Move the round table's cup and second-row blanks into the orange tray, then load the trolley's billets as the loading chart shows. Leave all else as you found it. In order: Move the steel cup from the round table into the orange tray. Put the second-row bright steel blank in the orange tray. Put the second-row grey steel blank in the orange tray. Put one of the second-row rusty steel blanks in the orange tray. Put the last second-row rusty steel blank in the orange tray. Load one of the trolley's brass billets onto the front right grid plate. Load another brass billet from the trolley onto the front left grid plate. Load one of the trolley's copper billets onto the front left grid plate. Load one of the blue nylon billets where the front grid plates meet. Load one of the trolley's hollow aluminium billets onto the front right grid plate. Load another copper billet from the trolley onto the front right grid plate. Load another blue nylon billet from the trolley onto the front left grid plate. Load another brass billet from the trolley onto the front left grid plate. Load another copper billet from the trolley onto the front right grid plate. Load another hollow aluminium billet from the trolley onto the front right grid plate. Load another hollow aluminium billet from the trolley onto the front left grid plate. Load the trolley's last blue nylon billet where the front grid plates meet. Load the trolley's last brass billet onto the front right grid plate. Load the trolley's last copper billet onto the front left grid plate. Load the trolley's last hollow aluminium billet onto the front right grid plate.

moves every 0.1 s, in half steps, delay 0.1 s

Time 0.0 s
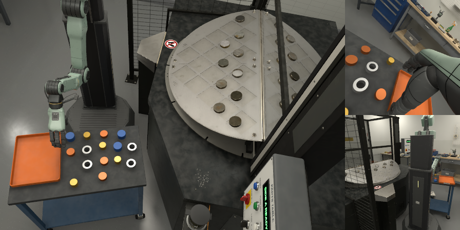C555 R392847454500600500503500400115t519487648i527625649m505626650r484626645e397839553

hold
R500494500498502500500
R500484502492506500500
R500472504488510500500
R500464504486512500500
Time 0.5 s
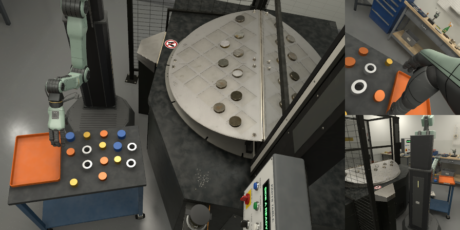C555 R392843454500600493498493400115t519487648i527625649m505626650r484626645e398839555

R502466502486512500500
R502474502488510500500
R500484500
R498494500498502500500
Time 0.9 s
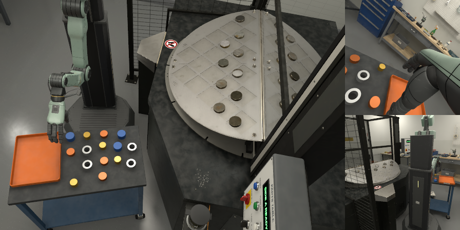C555 R392838454499599486492486401115t519487648i527625649m505626650r484626645e399840557

hold
hold
hold
B500500502
B500500506
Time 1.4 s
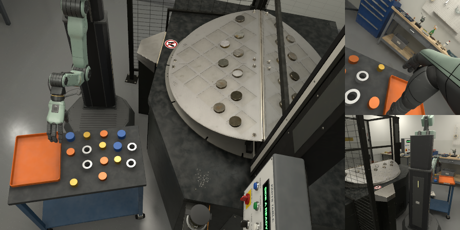C555 R392838454499599486492486401115t519487648i527625649m505626650r484626645e399840558

B500500513
B500500519
B500500525
R502500500 B500500531
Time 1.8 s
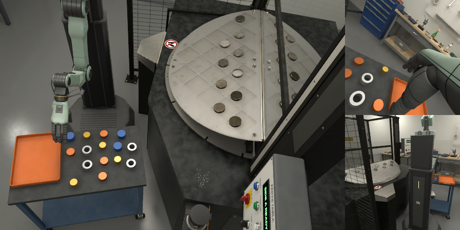C555 R400838454500599486497486401115t519487648i527625649m505626650r484626645e401840557

B500500537
R502500500 B500500542
B500500547
B500500551
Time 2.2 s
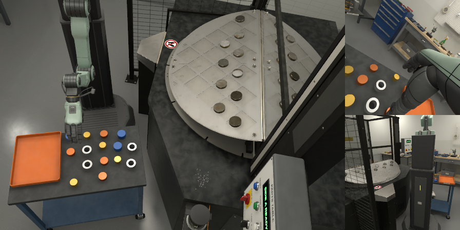C555 R419838455502599486510486401115t519487648i527625649m505626650r484626645e407840558

R502500500 B500500555
B500500558
B500500562
B500500564
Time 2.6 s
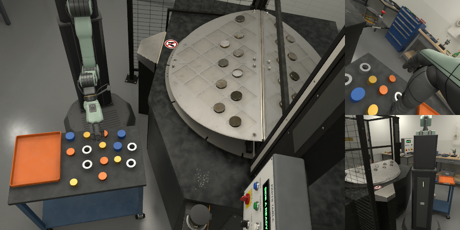C555 R445838460504599487527486405115t519487648i527625649m505626650r484626645e415840560

B500500566
B500500567
B500500568
B500500568
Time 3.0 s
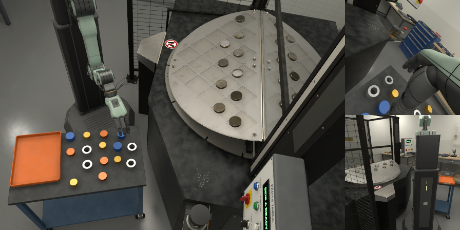C555 R474838472507599488546486412115t519487648i527625649m505626650r484626645e424840563

B500500567
B500500566
B500500565
B500500563
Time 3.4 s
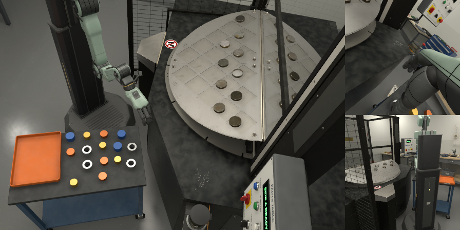C555 R499838490509599490563486424115t519487648i527625649m505626650r484626645e431840569

B500500560
B500500557
B500500553
B500500549
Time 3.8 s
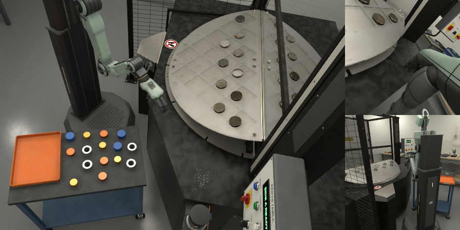C555 R517838509511599491576486436115t519487648i527625649m505626650r484626645e437840574

B500500544
B500500538
B500500533
R499500498 B500500528
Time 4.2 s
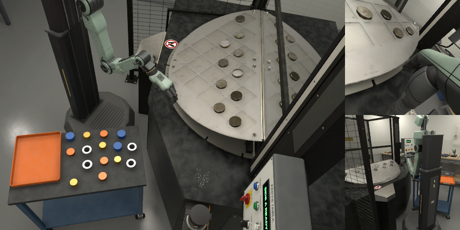C555 R528838524512599493583486446115t519487648i527625649m505626650r484626645e440840579

B500500522
B500500516
R497500499 B500500509
B501500503
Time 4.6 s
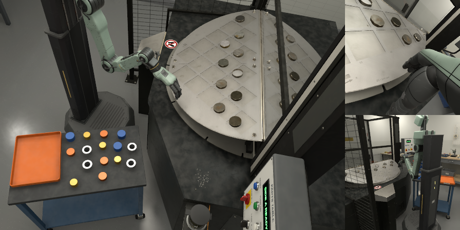C555 R531838530512599493586486450115t519487648i527625649m505626650r484626645e441840581

R499500498 B510500499
B524500498
B536500497
B542500496
